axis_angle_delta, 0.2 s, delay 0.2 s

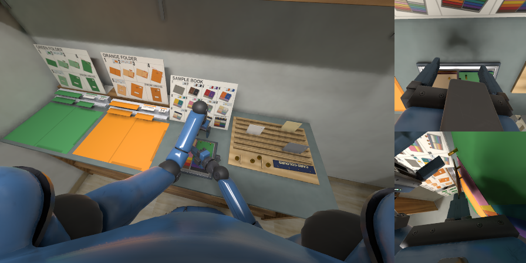R 462 57 64, 70 68 -23, -37 6 -93, 1. L 577 13 62, 8 -1 -100, -36 -93 -2, 94. Base. Camera 103 4 731, 58 3 -81, 6 -100 0

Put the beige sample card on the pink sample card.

right position: 0.0 0.0 -0.3; rotation: -0.01 1.00 0.04 0.5; gripper: 2.2
left position: 0.0 0.0 0.0
base: 0.0 0.0 0.0
